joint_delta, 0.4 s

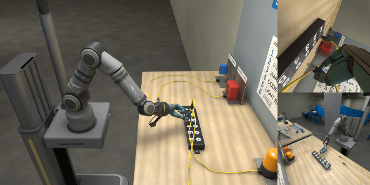R joints 14 22 0 121 -56 -44 -41, 579 -26 92, 86 -25 -44, 28 96 1, 3, tips 14 29 104, 13 50 105, 6 38 54. Torso joints 523. Base. Camera 416 -850 773, -6 83 -55, 100 4 -4

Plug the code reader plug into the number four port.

R521532529471508506480498t500506498i501495499m500500499 B500500500
